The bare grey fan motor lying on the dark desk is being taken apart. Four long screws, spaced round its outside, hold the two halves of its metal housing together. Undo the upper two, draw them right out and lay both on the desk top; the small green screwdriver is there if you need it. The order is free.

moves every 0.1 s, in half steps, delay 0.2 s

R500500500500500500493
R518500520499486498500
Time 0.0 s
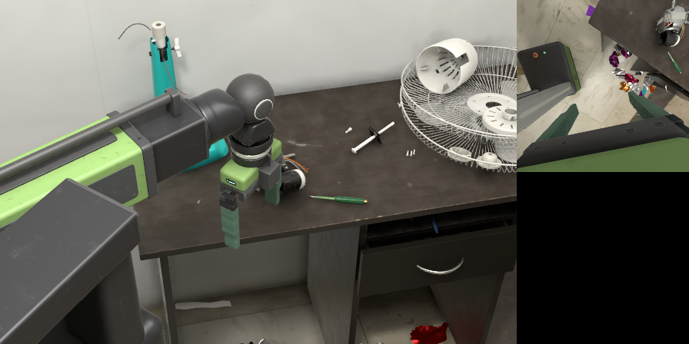C543 R493766501500600500555500583110e473699486

R549500549499466496489
R582500585497444492500
R605500613498426489491
R617498631496416486500
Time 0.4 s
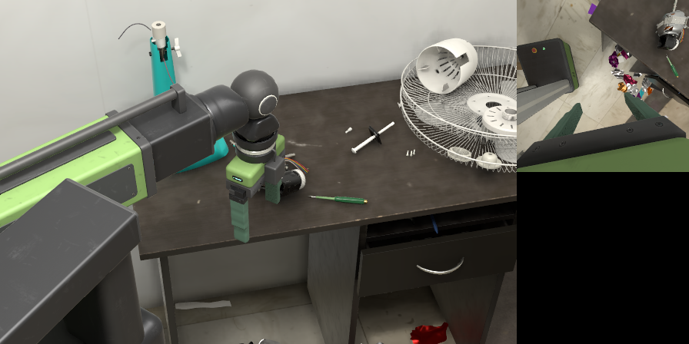C543 R499766506502600500544500590092e478699491

R621498641496410486492
R615498640494412487500
R607496633492418488500
R581498605495436489500
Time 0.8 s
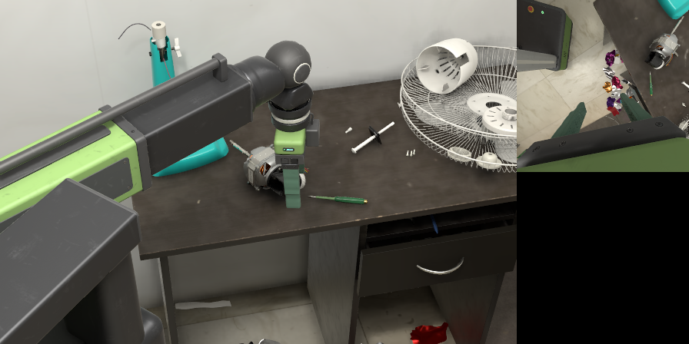C543 R517766526508600499500501600075e492699511

R550498565
R521498529499482496500
hold
hold
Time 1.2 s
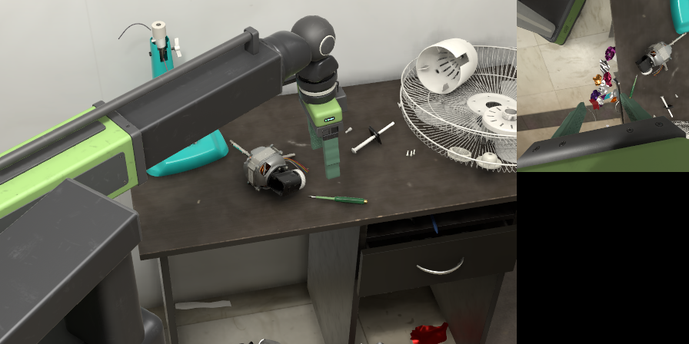C543 R527766539512599499473504596075e500699523

hold
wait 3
R500500526504514499491
R502500551507530500478
R501500581513550501500
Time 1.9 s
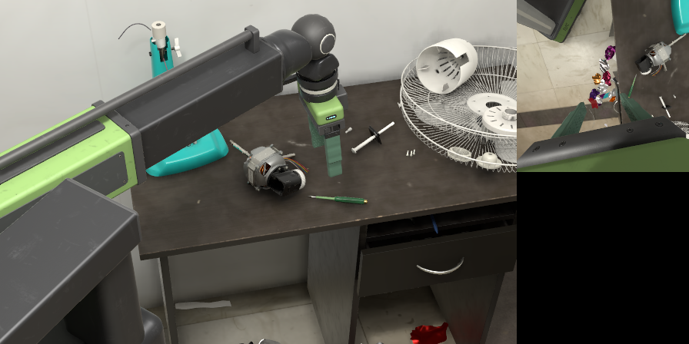C543 R527766539513599499473504596075e500699523

R499500601516562502479
R497500616518572502500
R495498630519578504483
R492498637520582506500
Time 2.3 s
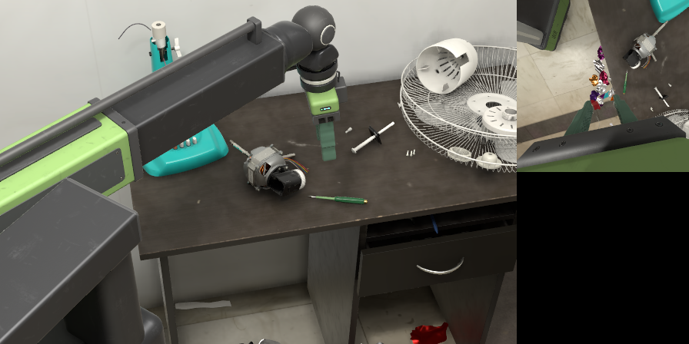C543 R527766551512599502497498600038e501699534

R488498639522584507486
R485498634522582507500
R484498628520578508490
R484498614518568510500
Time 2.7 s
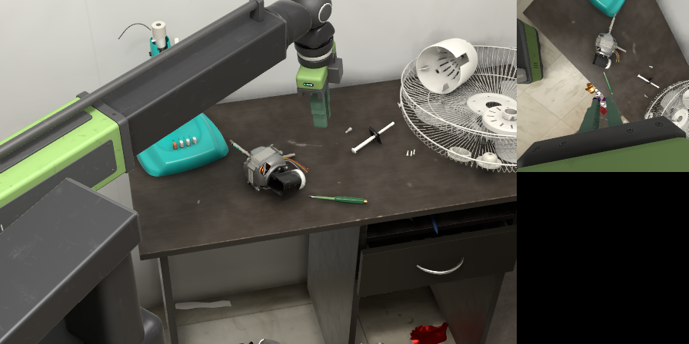C543 R526766572512599508540488591010e501699551

R484498596515558509500
R490498564511540505500
R494498535
hold
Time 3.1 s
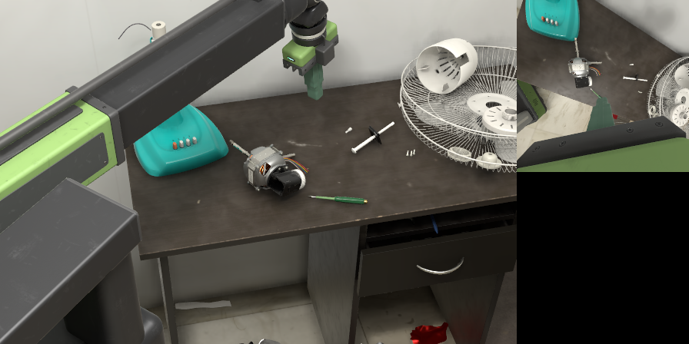C543 R524766589511599512570484570000e500699563

hold
hold
hold
hold
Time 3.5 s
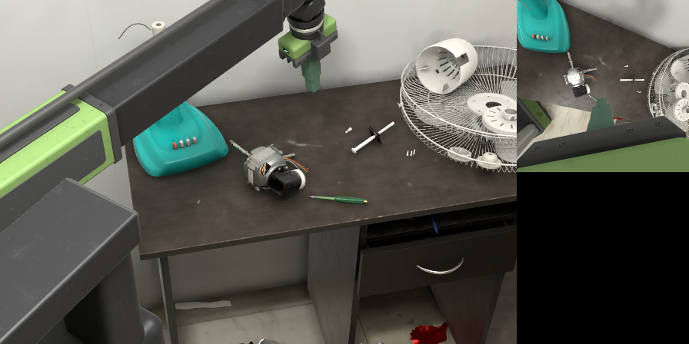C543 R523765592511598513574483565000e500699564

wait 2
R498502501
R498508501e500510500
R498520501e500520500
R500534500e502534499
R500548500e502546499
R500560500e503556501
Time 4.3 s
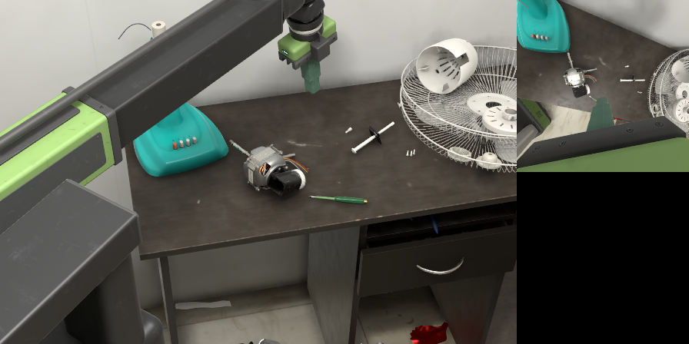C543 R523768592511598513574483565000e500702564

R500572500e504560502
R500576500e505562504
R500576500e505564504
R500574500e503562501
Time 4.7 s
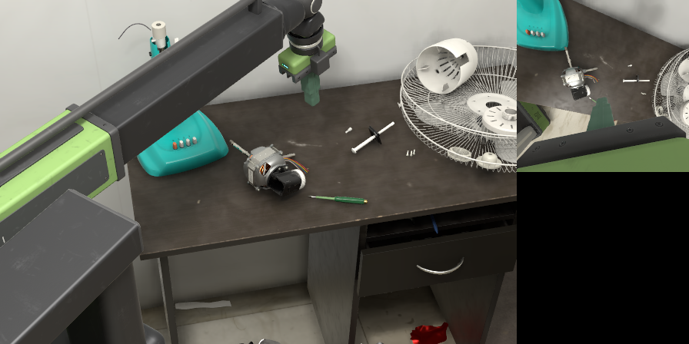C543 R523777592511599513574483565000e500711564

R498576501e501562502
R498576501e501562502
R498576501e500562500
R500574500e502562499
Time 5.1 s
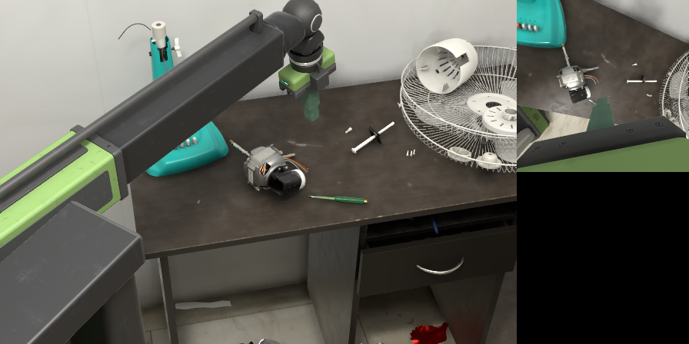C543 R523787592510599513574484565000e500721564

R500574500e502562499
R500576500e502562499
R500574500e502562499
R500576500e502562499
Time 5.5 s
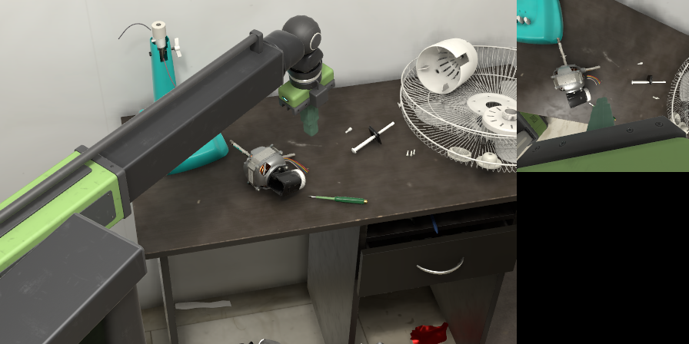C543 R523797592511599513574484565000e500731564

R500576500e500562500
R500574500e500562500
R500574500e500562500
R498576501e500562500
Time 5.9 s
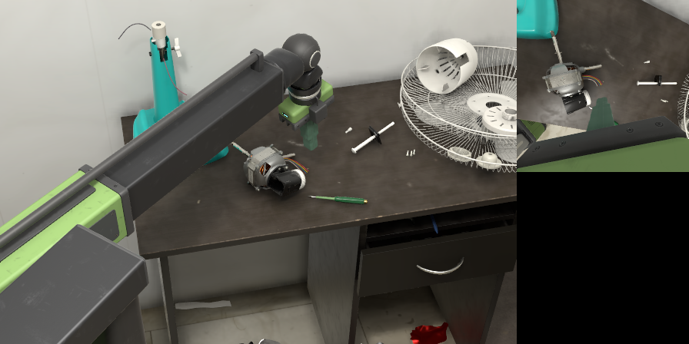C543 R523807592510599513574484565000e500741564

R498574501e500562500
R498568501e498562497
R500556500e497558495
R500542500e497544495
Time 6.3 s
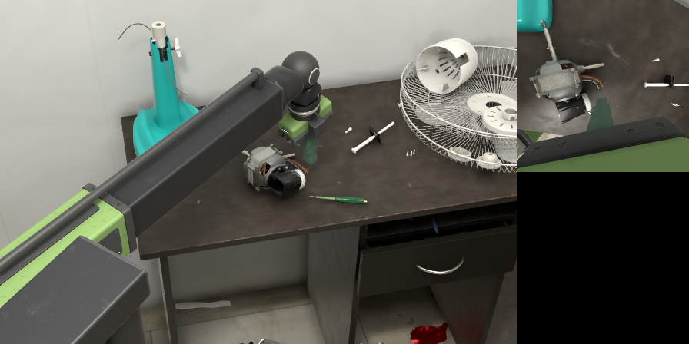C543 R523817592511599513574484565000e500751564

hold
hold
hold
hold
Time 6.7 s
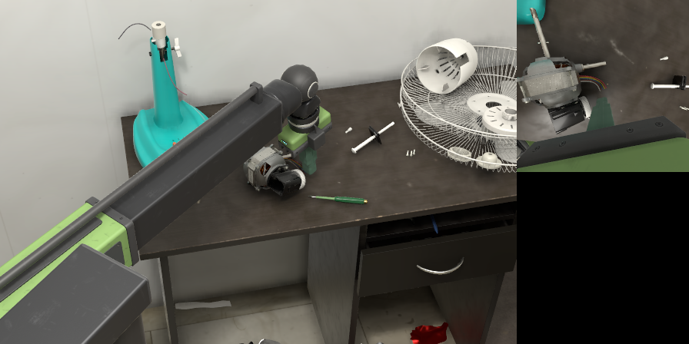C543 R523822592511598513574483565000e500756564

R495500496
R490500492
R488500489
R488500489
R490500488
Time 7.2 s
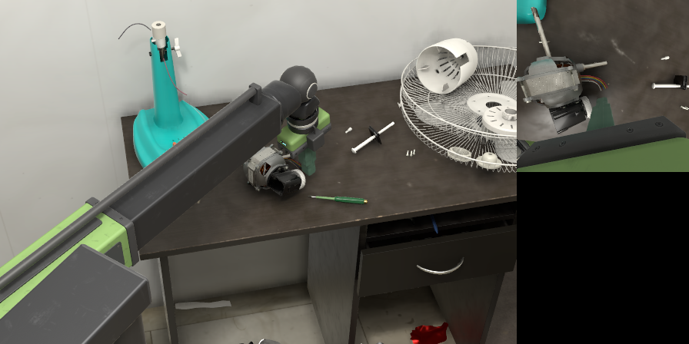C543 R522822591511598513574483565000e499756563

R490500488
R492500488
R495500489
hold
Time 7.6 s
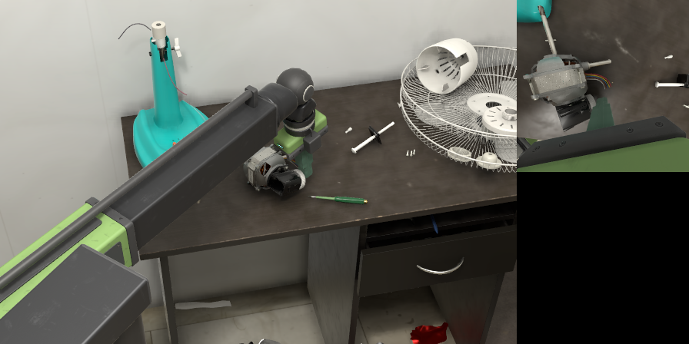C543 R521822589511598513574483565000e497756561

hold
hold
hold
R507500507
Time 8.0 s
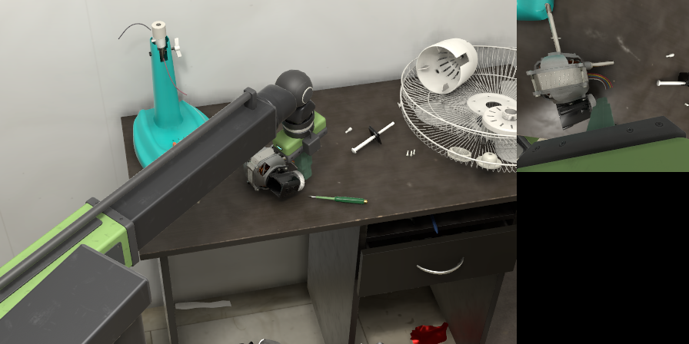C543 R521822589511598513574483565000e497756560

R520500508499496498500
R543500496492474491500
R567498475485450481519
R588496452475424473500
R600494437469410470521
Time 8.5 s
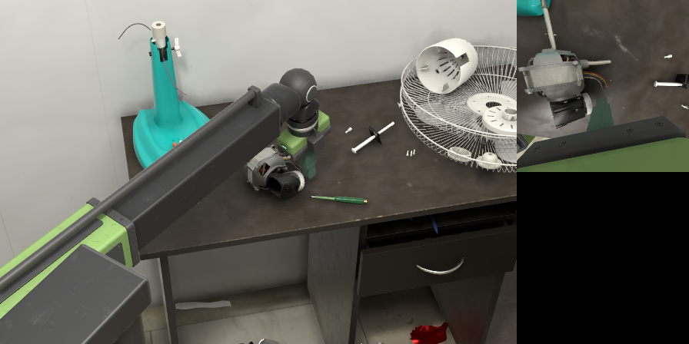C543 R525822588513598512567482572007e500756561

R602492433464406471500
R591490438464412474500
R564492456474438482500
R536494474483464489500
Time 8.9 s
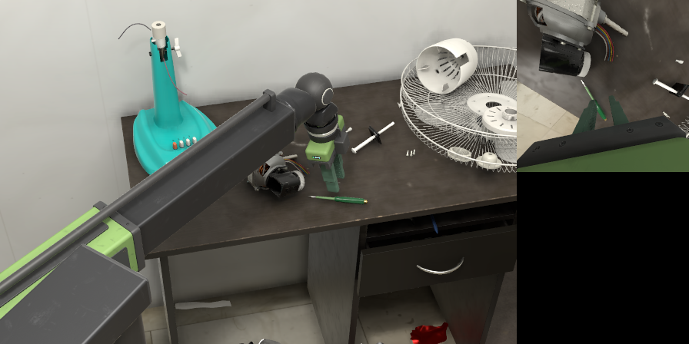C543 R541821579524597504524490597028e507756558

hold
hold
hold
R500500500
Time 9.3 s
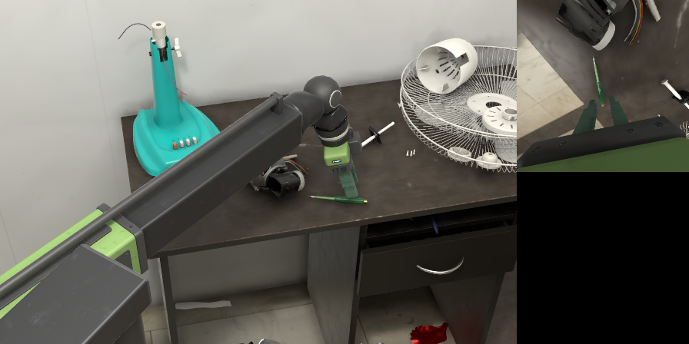C543 R545820576528596501508496600028e509756556

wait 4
R500504500
R500518500e498518501
R500534500e498536501
R500548500e498548501
R500550500e498550501
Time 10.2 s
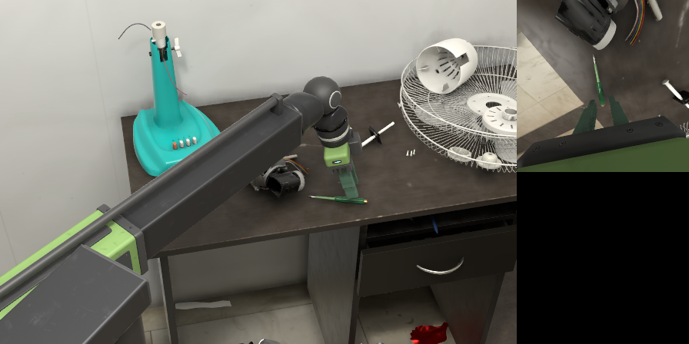C543 R545822575528596501508496600028e509758556

R500538500e498538501
hold
hold
hold
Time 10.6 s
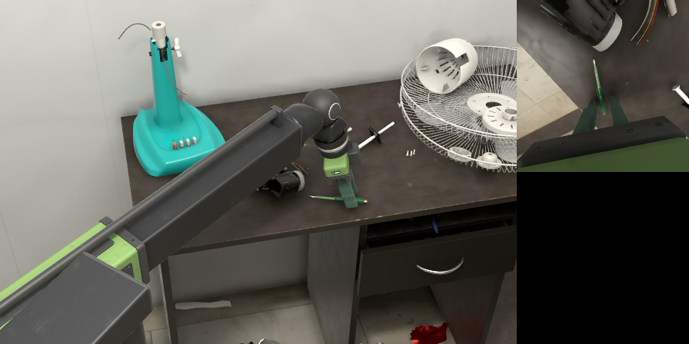C543 R545829575528596501508496600028e509765556

hold
R498500501500500500472
hold
hold
hold
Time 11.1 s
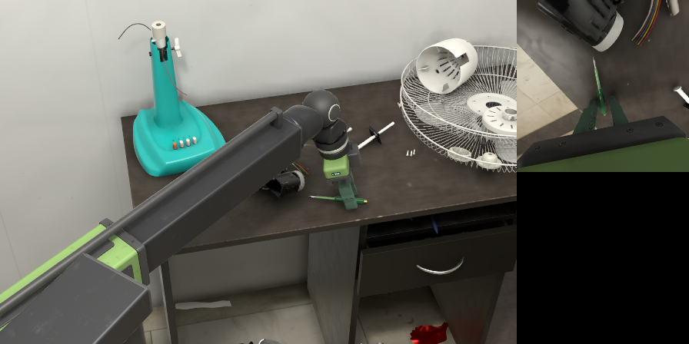C543 R545829575528596501508497600014e509765557

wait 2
R500498500
R500490500e500490500
R500474500e500474500
R500454500e497458499
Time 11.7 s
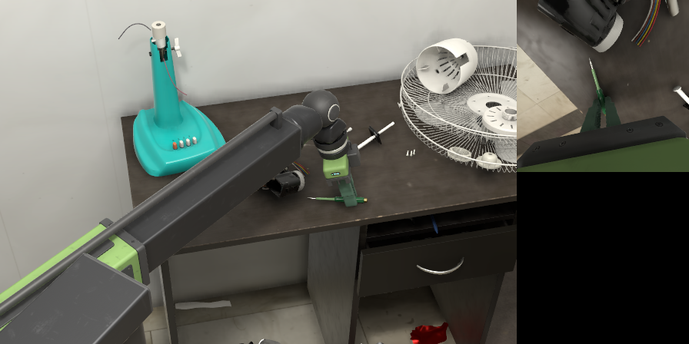C543 R545829576528596501508496600012e509765557

R500436500e494444499
R500424500e492438498
R500424500e493436500
R500424500e494436499
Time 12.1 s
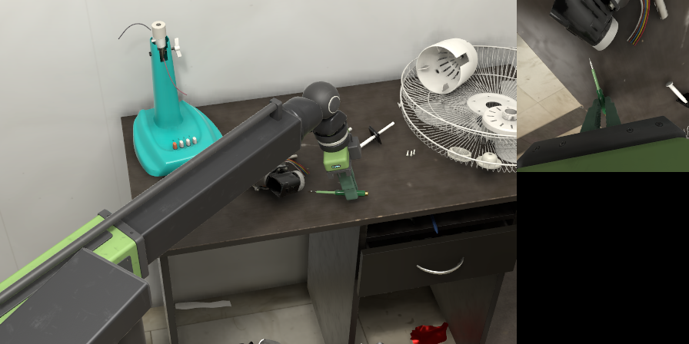C543 R545821575529596501508496600012e509757557

R500426500e497438499
R500428500e500438500
R500438500e506438501
R500454500e507452500
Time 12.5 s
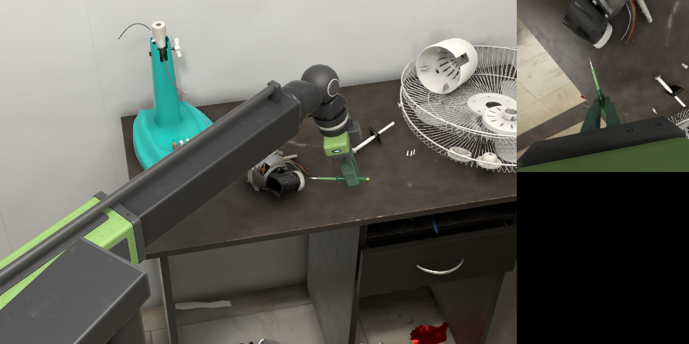C543 R545811575530595501508496600012e508747556

hold
hold
hold
hold
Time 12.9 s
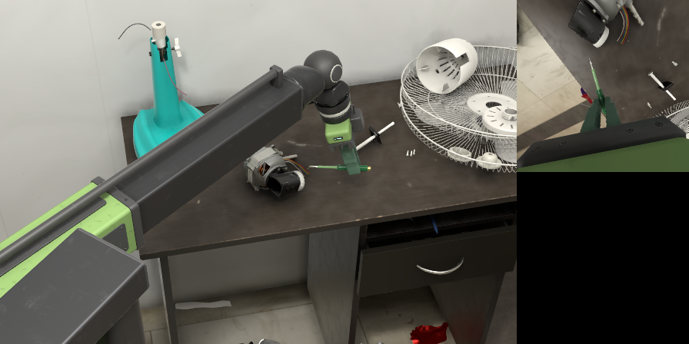C543 R545805575528596501508496600012e509741557

R476500499501508502500
R450502497502518503500
R418502496501530504500
R396504491502540506500
R378504489500546507500
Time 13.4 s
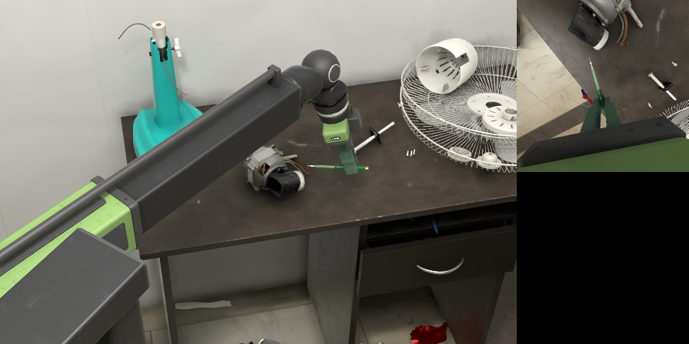C543 R541806575528596500513496599012e504741557

R363504485500552507500
R354504478500556507500
R348502473499560506500
R347502467498562504500
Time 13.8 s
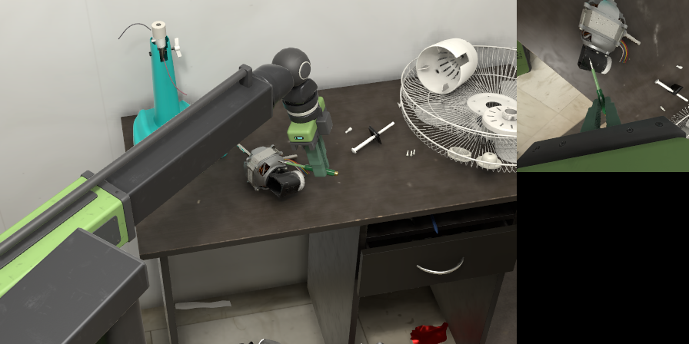C543 R523806574524597495537496593012e489741558

R347500464497564502500
R352498461496562501500
R360498458494560499500
R372496457495556496500
